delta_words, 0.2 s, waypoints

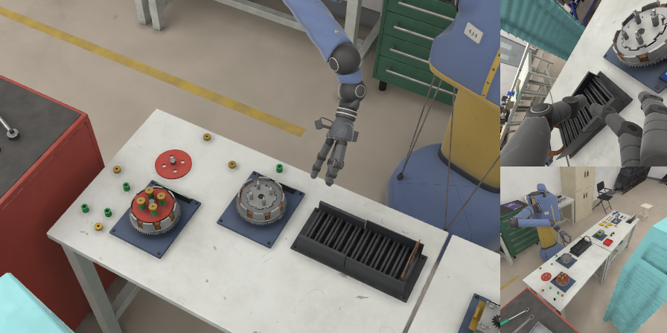R 182 1570 1180, -28 59 -75, -20 73 65, 46, tips 0 -6 174, 15 103 172, -15 23 178. Base. Camera 1749, -2 79 62, 100 3 0

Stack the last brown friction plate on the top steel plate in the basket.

R right 30 up 4 near 23 tipaway 2 cw 9 tipright 10 open 1t500501500i500500500m500500500 B500500500
